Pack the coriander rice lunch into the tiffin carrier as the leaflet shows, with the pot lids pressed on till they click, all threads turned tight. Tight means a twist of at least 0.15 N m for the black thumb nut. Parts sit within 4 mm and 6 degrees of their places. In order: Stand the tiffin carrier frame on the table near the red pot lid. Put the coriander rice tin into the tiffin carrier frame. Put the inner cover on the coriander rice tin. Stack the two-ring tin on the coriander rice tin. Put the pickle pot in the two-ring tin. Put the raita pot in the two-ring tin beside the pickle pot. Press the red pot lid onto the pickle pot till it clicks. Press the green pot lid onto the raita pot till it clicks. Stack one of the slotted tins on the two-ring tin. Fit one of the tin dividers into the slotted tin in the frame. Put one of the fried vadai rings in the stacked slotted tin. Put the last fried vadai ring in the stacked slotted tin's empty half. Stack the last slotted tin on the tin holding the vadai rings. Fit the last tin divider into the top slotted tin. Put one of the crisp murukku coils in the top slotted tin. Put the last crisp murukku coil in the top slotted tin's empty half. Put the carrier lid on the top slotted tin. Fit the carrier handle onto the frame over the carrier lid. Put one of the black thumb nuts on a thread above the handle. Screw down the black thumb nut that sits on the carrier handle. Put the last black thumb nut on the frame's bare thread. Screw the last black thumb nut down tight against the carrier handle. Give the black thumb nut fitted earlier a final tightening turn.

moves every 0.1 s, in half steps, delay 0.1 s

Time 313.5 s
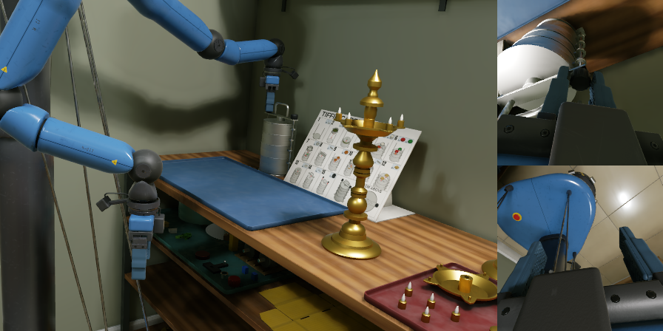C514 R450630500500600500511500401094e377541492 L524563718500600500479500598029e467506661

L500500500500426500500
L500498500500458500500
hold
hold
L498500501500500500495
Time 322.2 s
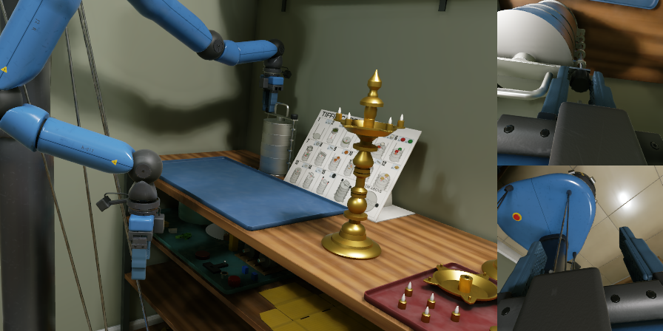C514 R450630500500600500511500401094e377541492 L524564718500600500446500584029e467506661

L500498500500500500495
L502498499500500500495
hold
L502498499500506500495
L502498499500530500500
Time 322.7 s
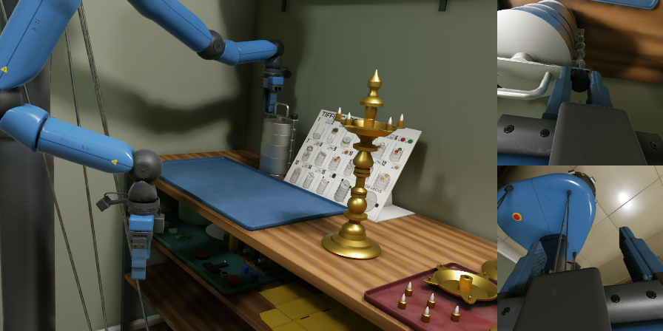C514 R450630500500600500511500401094e377541492 L524564718500600500448500585023e467506661

L502498499500558500500
L502498499500584500500
L502498499500600500500
L502498499500608500500
L502498499502610499500
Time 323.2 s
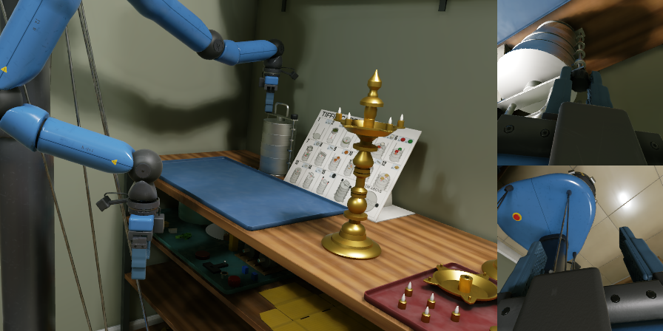C514 R450630500500600500511500401094e377541492 L524564718500600500523500597023e467506661

L501498497502608499500
L502498496500608500500
L502498496500608500500
L502498496500610500500
L501498497500610500500
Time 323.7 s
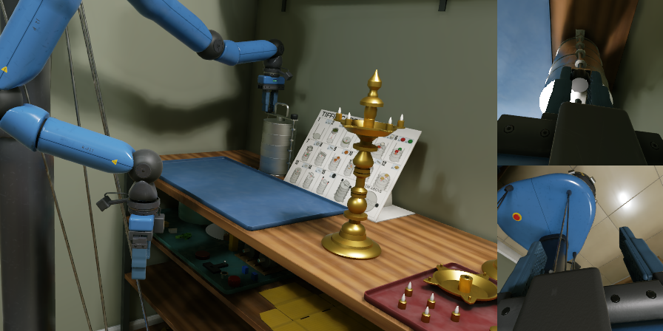C514 R450630500500600500511500401094e377541492 L524564718500600500595500531023e467506661

L499498496500608500500
L499498496500608500500
L499498496500610500500
L499498496500610500500
L499498496500608500500
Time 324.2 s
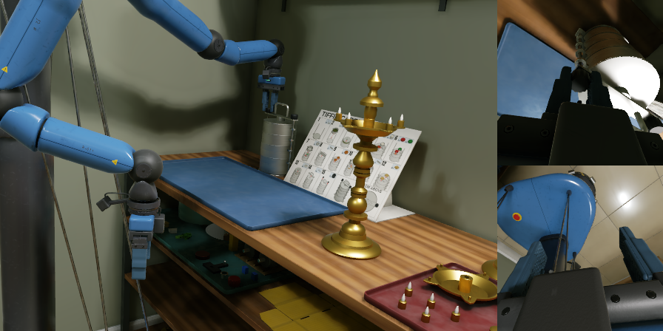C514 R450630500500600500511500401094e377541492 L524564718500600500576500435023e467506661

L499498496500608500500
L498498497500608500500
L498498497500610500500
L498498497500610500500
L498498497502610499500
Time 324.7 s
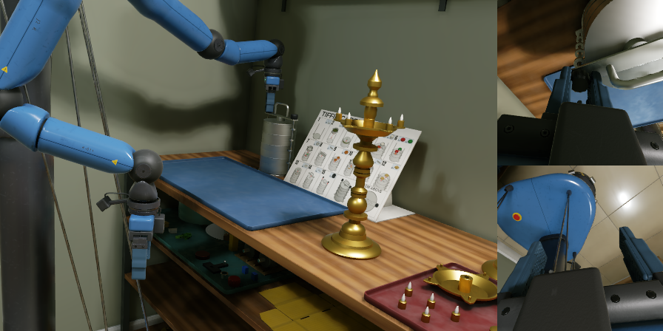C514 R450630500500600500511500401094e377541492 L524564718500600499485500401023e467505661

L498498497503608501500
L499498498501608502500
L499498498501610502500
L499498498500608500500
L499498498500608500500
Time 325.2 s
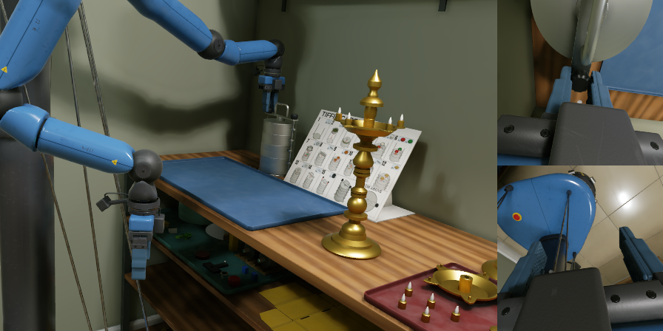C514 R450630500500600500511500401094e377541492 L524564718500600500412500452023e468506661

L499498498500610500500
L499496498500606500500
L500496500500594500500
L500496500500574500510
L500496500502544499505
